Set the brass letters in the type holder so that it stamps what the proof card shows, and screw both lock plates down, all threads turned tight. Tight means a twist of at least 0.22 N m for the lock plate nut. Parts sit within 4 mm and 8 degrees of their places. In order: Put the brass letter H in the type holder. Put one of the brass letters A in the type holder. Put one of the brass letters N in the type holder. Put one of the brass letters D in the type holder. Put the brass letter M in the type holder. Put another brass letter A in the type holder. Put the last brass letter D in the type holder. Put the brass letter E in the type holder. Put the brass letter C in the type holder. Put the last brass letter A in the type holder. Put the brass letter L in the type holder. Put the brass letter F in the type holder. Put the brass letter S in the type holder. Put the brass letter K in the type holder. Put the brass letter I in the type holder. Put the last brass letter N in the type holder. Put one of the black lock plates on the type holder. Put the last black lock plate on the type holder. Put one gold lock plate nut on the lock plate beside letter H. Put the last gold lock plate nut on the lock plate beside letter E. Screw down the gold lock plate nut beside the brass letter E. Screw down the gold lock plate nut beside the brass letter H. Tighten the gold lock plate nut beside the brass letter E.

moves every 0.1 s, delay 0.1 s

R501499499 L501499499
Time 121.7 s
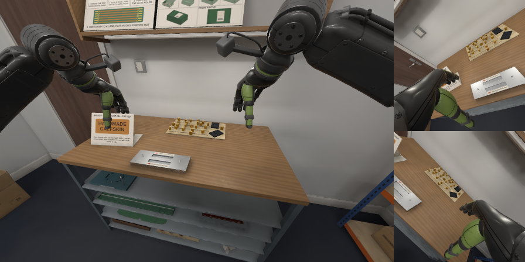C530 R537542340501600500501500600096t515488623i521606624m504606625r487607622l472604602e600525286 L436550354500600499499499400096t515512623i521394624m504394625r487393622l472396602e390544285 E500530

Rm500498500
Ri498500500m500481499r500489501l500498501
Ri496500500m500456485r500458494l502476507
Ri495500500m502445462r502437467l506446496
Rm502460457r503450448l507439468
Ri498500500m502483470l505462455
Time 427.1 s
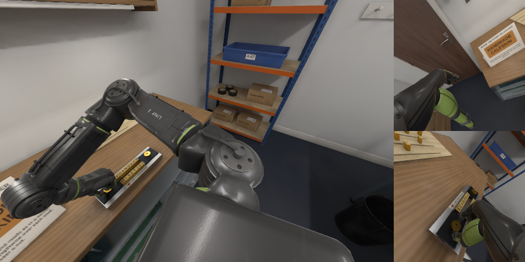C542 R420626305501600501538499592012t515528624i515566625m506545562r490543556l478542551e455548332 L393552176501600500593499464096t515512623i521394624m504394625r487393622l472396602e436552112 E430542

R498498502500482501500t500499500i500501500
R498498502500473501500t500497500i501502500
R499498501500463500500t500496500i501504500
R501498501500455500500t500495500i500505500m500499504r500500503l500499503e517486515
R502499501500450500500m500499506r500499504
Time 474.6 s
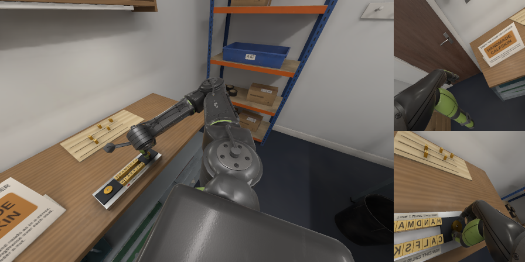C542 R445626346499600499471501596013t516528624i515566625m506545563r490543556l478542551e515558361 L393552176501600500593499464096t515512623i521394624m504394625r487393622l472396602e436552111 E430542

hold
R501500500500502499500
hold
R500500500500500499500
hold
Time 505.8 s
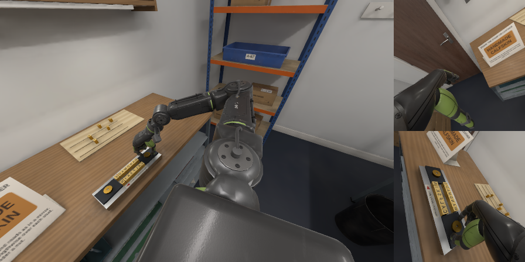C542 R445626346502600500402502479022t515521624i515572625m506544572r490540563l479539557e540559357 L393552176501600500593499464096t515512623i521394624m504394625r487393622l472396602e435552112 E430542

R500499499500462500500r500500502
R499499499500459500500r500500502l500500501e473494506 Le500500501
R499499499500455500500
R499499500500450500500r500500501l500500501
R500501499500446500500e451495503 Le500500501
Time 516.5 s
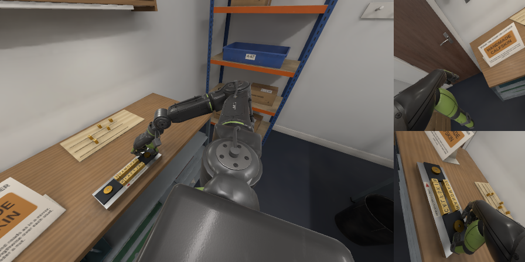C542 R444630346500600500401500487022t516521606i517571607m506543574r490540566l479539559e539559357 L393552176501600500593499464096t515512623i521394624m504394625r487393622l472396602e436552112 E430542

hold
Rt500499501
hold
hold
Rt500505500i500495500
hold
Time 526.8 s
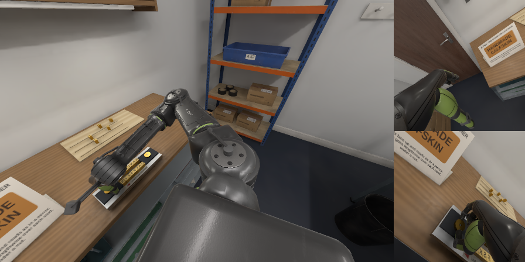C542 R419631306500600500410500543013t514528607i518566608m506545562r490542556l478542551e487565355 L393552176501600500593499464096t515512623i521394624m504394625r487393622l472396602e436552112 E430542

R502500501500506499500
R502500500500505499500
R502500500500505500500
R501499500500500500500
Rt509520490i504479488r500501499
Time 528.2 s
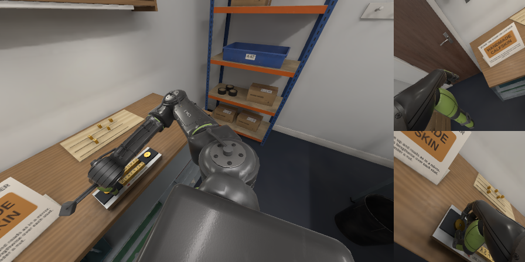C542 R419631305501600500412500548014t514527607i517566608m506545562r490543556l478542551e485566354 L393552176501600500593499464096t515512623i521394624m504394625r487393622l472396602e436552112 E430542

R501486501t500490500i498513499m500498507r500499503l500499503
R501477500t500494499i499507499m500498508r500498507l501498506
R501469500t502498499i500501499m500499507l500499504
R502463499m500501505l500500502
R506461496t501500500i500499500m500501503r500500502l500500502e500480501
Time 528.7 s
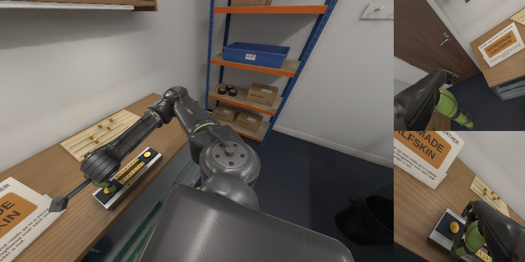C542 R419621306501600500413500549030t515516607i516579607m506543571r490540562l478540556e486562355 L393552176501600500593499464096t515512623i521394624m504394625r487393622l472396602e436552112 E430542

R514461489r500500502e499478499 Le501500499
R522461481m500500501r500500502e495479497
R528465476r500500502l501500501e492482496
R529470476e490483495
R522479482e490486494
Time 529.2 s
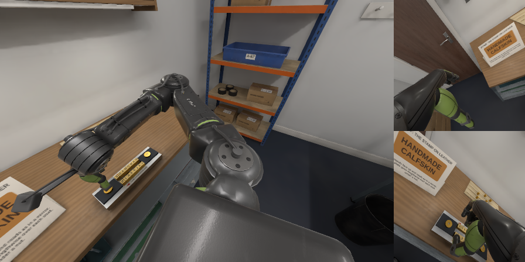C542 R427601298500600500413500549030t516516607i516578607m506544574r490540565l478540558e484551354 L393552176501600500593499464096t515512623i521394624m504394625r487393622l472396602e436552112 E430542

R514488489l500499501e493490495
R507494495
hold
hold
hold
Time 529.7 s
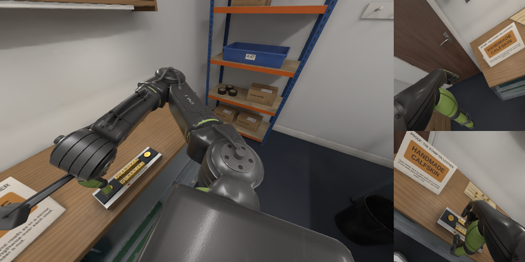C542 R434594292501600501413500549030t516516607i516578607m506544574r490540566l478539559e481547352 L393552176501600500593499464096t515512623i521394624m504394625r487393622l472396602e436552112 E430542

hold
hold
hold
hold
hold
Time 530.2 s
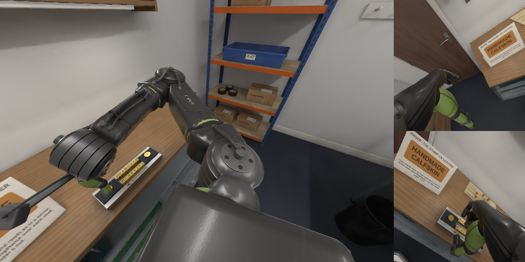C542 R434594292501600500413500549030t516516607i516578607m506544574r490540566l478539559e481547352 L393552176501600500593499464096t515512623i521394624m504394625r487393622l472396602e436552112 E430542

hold
hold
hold
hold
hold
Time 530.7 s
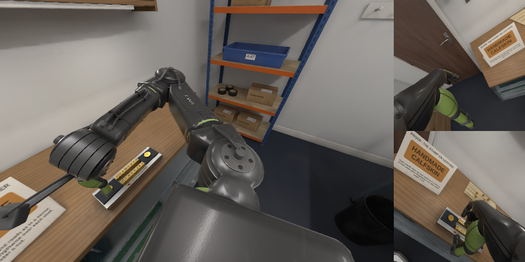C542 R434594292501600500413500549030t516516607i516578607m506544574r490540566l478539559e481547352 L393552176501600500593499464096t515512623i521394624m504394625r487393622l472396602e436552112 E430542

done
